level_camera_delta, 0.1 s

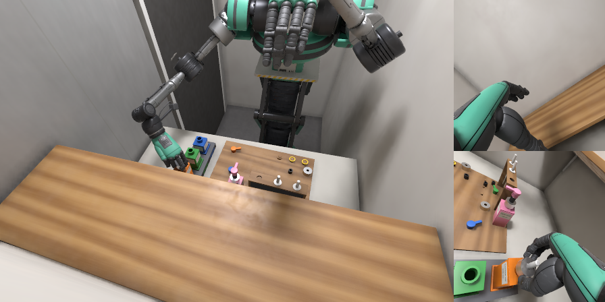R -234 685 496, 0 100 0, 67 0 -74, 32, tips 15 24 125, 24 71 126, 6 70 125, -10 40 66, -22 39 60. L 70 231 393, -14 87 -48, 24 49 83, 96, tips 15 12 123, 21 -106 124, 4 -106 125, -13 -107 122, -28 -104 102. Base. Camera 855, -6 78 62, 100 8 0

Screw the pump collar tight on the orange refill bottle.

R500500501500527500483t501512497i499494499m500495498r500500497l501500497 L500500501
